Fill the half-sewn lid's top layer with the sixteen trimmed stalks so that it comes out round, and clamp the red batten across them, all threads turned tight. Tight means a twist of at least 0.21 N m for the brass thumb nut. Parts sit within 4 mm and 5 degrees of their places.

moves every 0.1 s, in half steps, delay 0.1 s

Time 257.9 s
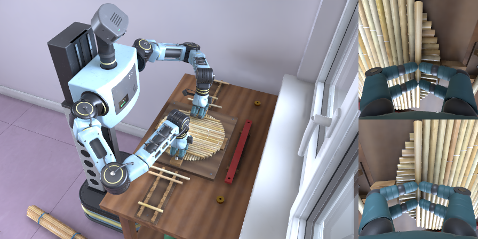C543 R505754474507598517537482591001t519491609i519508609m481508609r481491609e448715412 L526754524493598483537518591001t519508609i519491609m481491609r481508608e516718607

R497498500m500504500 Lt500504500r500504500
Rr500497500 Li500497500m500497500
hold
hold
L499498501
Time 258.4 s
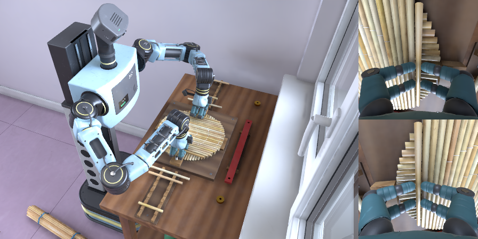C543 R505754474507598517537482591008t519488609i519512609m481512609r481488609e448715411 L525754524493598483537518591008t519512609i519488609m481488609r481512609e516718607

R499494499 L499494501
R497488497 L500488503
R497476497 L498478504
R495464494 L501464507
R491446484499500501500 L503446519501500499500
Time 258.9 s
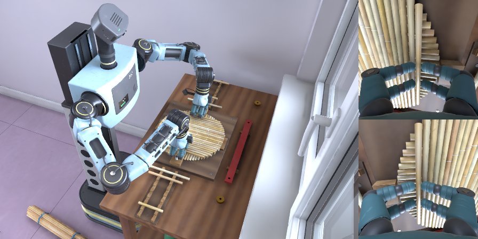C543 R505752473507598517537482591008t519488609i519512609m481512609r481487609e448715411 L526752525493598483537518591008t519512609i519488609m481488609r481512609e516717607

R483432467496500501500 L513432535504500499500e504464513
R470438438490500504500 L521438565510500496500
R457456412484500506500 L531454591516500494500
R448478393478500509500 L537476612522500491500
R444494386477500510500 L538494619524500491500
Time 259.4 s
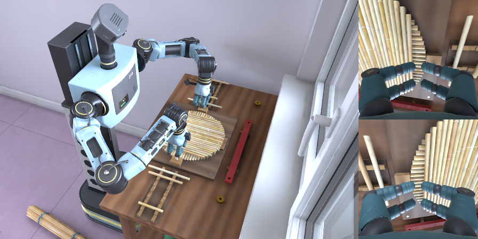C543 R501742466506599513537486592008t519488609i519512609m481512609r481487609e445710408 L529742533495599487537514592008t519512609i519488609m481488609r481512609e515711611

R451516401480500510500 L532516603520500492500
R462534426484500509500 L525534580516500494500
R477542454 L515542549
R488538475 L507538526
R493526490 L502526511504500499500
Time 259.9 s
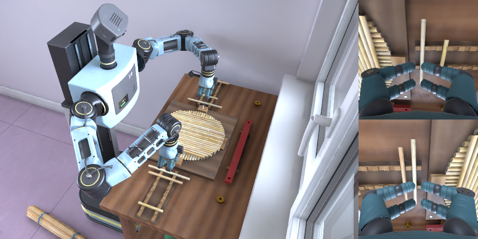C543 R493745448500600502537498593009t519488609i519512609m481512609r481487609e434708403 L535745551500600498537502593008t519512609i519488609m481488609r481512609e509708621

hold
hold
R497502500499500499500
hold
hold
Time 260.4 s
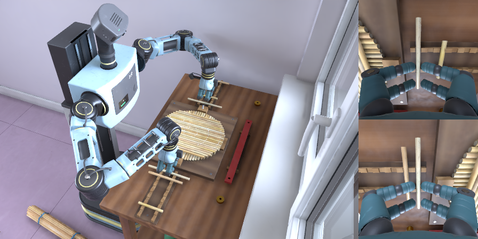C543 R493748447500600500537500593009t519488609i519512609m481512609r481487609e432709403 L535748552500600500537500593008t519512609i519488609m481488609r481512609e508709622

R499522501 L497522500
R499542501 L497544500
R499554501e492514500 L499554501
R497550500e492510500 L499550501
R497538500 L499538501
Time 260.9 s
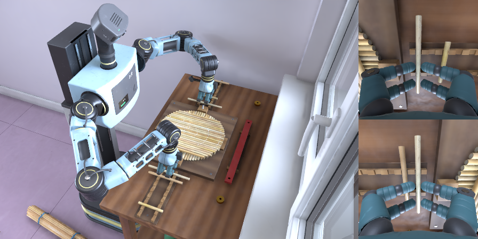C543 R493753447500600500538500593009t519488609i519512609m481512609r481487609e432711403 L535753552500600500537500593008t519512609i519488609m481488609r481512609e507710622

R497528500t500505500i500495500m500495500r500505500 L497528500t500495500i500505500m500505500r500495500
R499518499 L497518500
R500510500t500505500i500495500
R500508500t500505500i500495500m500496500r500505500 L499508501t500495500i500505500m500504501r500495500
Rt500501499i500499499m500499500r500501499 Lt500499499i500501499m500501500r500499499
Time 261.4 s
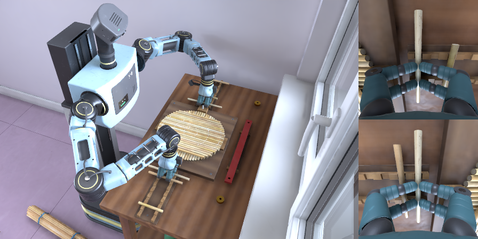C543 R493758447501600500538500593001t519492609i519509609m481508608r481491609e430712403 L535758552500600499537500593001t519508609i519491609m481491608r481508609e507711623

R500502500t500503497i500495496m500496497r500504497 L500504500t500497498i500505497m500504497r500496497
R500496500t500505495i500492493m500492494r500507494 L500498500t500496496i500508494m500508494r500493494
R500484500i500491493m500492494r500508494 L500484500t500495496i500509494m500508494r500492494
R499468501 L500468500
R499440501 L497440500
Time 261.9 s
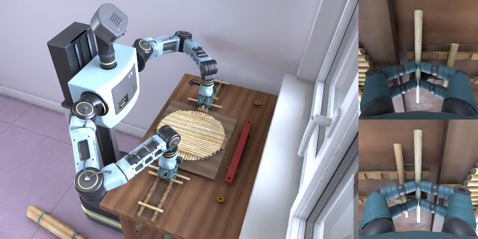C543 R493757447500600500538500593000t519492609i519508609m481508609r481492609e431712403 L535757552500600500537500593000t519508609i519491609m481491609r481508609e507711623

R500418508500500500500 L495416494500500500500i500509493
R514412533506500497500 L486412467494500503500
R531420564514500495500 L478420431487500506500
R548448594522500491500 L468448397478502509500e545506437
R557478610526500490500 L463478379474502510500
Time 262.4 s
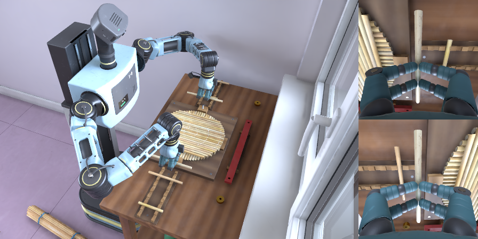C543 R495743452502600504538496593000t519492609i519508609m481508609r481492609e435708404 L534743547499600496537504593000t519508609i519491609m481491609r481508609e510709619

R552514604523500490500e564516534 L464514389477500510500
R541540584517500492500e544524528 L470540411483500508500
R526550555512500495500 L477550442488500505500
R513548532 L486546467
R504532516 L492532485
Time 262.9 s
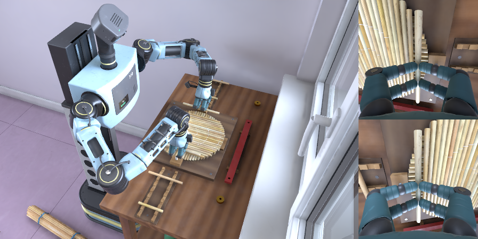C543 R504747469506599516537483591000t519492609i519508609m481508609r481492609e447711409 L528747528493599485537517591000t519508609i519491609m481491609r481508609e516713609

hold
hold
hold
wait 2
R499510501 L497508500
R500518503 L497518497
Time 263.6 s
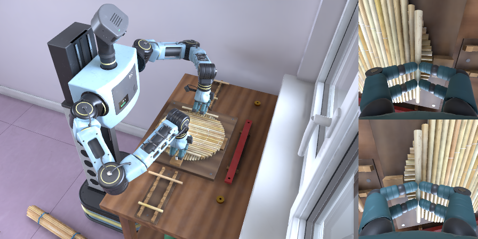C543 R505750470507598517537482591000t519492609i519508609m481508609r481492609e447713410 L528750527493598484537518591000t519508609i519491609m481491609r481508609e516715609

R500522503 L496522496
R500520503 L497520497
R500514503 L497514497
Rt500504497i500493495m500493495r500506495 Lt500496497i500507495m500506495r500494496
Rt500501499i500498498m500498498r500502498 Lt500499499i500502499m500502499r500498499
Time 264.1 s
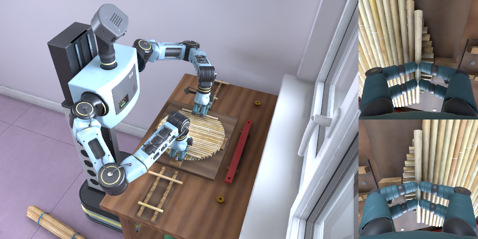C543 R505753471507598517537482591000t519492609i519508609m481508609r481492609e447715410 L527753527493598484537518591000t519508609i519491609m481491609r481508609e515716608

Rt500499500i500501500m500501500r500499500 Lt500501500i500499500m500499500r500501500
Rt500497500i500504500m500504500r500497500 Lt500504500i500496500m500496500r500504500
Rt500496500r500496500
Lm500497500
Lt500502500r500502500
